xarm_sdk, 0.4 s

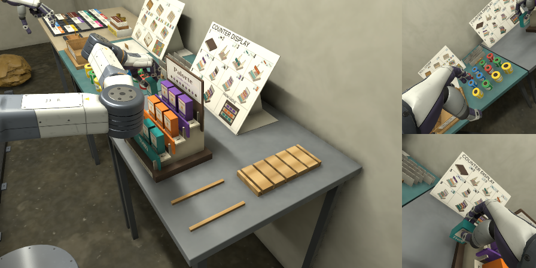R 642 -84 164, 31 -6 -95, 93 -20 32, 20, tips 15 28 124, 24 63 125, 6 64 125, -10 43 56, -22 41 51. L 482 395 273, 16 -7 -98, -91 37 -18, 76, tips 15 -1 125, 24 -92 125, 6 -92 125, -10 -40 66, -21 -39 59. Base. Camera 91 -929 664, 55 59 -59, 73 -68 0
right.set_servo_cartesian([642.0, -83.9, 163.8, 161.3, -0.5, 78.2])
right.set_gripper_position(179)
right.move_thumb(15.0, 28.3, 124.3)
right.move_index(23.9, 63.3, 125.4)
right.move_middle(6.1, 63.8, 125.0)
right.move_ring(-10.0, 43.2, 55.7)
right.move_little(-21.7, 41.4, 51.0)
left.set_servo_cartesian([482.4, 395.3, 273.0, -169.8, -0.2, -111.9])
left.set_gripper_position(675)
left.move_thumb(15.0, -1.2, 124.6)
left.move_index(23.8, -92.4, 125.3)
left.move_middle(6.0, -92.5, 124.9)
left.move_ring(-10.1, -40.3, 65.9)
left.move_little(-21.4, -39.3, 59.2)
base.move(0.0, 0.0, 0.0)

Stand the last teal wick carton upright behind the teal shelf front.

right.set_servo_cartesian([555.2, -125.8, 192.3, 160.4, -0.1, 78.8])
right.set_gripper_position(51)
right.move_thumb(16.2, 40.6, 120.9)
right.move_index(22.9, 56.8, 123.6)
right.move_middle(5.9, 58.4, 123.2)
right.move_ring(-10.1, 43.5, 55.5)
right.move_little(-21.2, 40.9, 51.8)
left.set_servo_cartesian([482.6, 395.3, 273.0, -169.8, -0.2, -111.9])
left.set_gripper_position(672)
left.move_thumb(15.1, -1.4, 123.8)
left.move_index(23.8, -92.6, 125.3)
left.move_middle(6.0, -92.6, 124.9)
left.move_ring(-10.1, -40.2, 65.7)
left.move_little(-21.2, -39.1, 58.9)
base.move(0.0, -0.1, 0.0)
